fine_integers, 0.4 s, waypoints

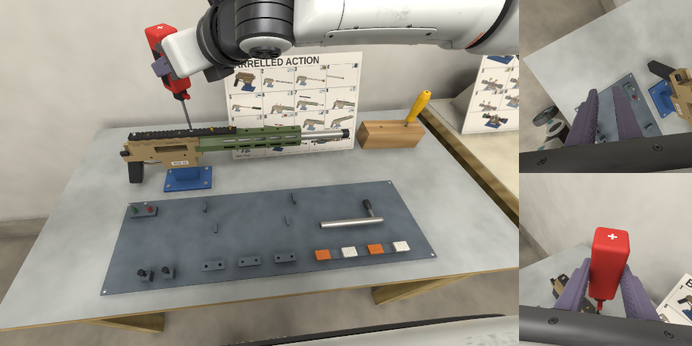R 581 115 1153, 66 61 -45, 68 -74 0, 42. L 352 400 1064, 31 0 -95, 89 -34 29, 22. Base. Head -6 51. Camera 147 -7 1343, 63 -7 -78, -10 -99 0
58087,11531,115319,-22278,-8653,-13702,4170,35222,40001,106360,24051,16808,3826,2210,0,0,0,-1032,8880

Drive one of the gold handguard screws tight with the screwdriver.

57936,8128,116919,-22620,-8226,-13999,3174,35103,39881,106349,24027,16926,3786,2210,-6,-4,-2,-1032,8880
